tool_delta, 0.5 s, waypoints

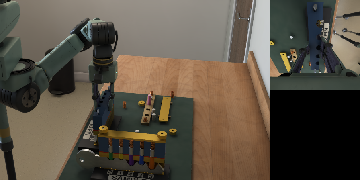R -93 617 1148, 0 100 0, -99 0 14, 30. Base. Camera 744, 1 44 90, 100 -2 0

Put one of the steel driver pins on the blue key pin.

R500500500500500500514 B500500500
